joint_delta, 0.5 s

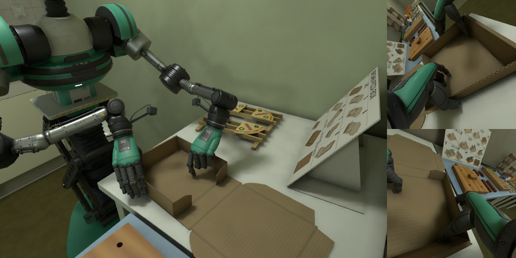R joints 44 27 -67 111 3 -102 101, 465 -58 827, 15 9 -98, 81 -59 7, 96, tips 17 -7 125, 21 106 124, 4 106 125, -13 107 121, -28 104 102. L joints 52 19 -33 65 66 -87 -69, 556 115 819, 0 8 -100, 0 100 8, 43, tips 13 -8 123, 15 -90 123, 6 -44 74, -10 -40 66, -21 -39 59. Torso joints 259. Base. Camera 968 -350 1317, -60 62 -50, 74 67 -4

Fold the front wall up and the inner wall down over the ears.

R493511485492472526509500t495489496i500502499m500500499r500499500l500500500 L502494485486482507505485t502492499i500498501m500500500r500500500l500500500 T499 B500500500
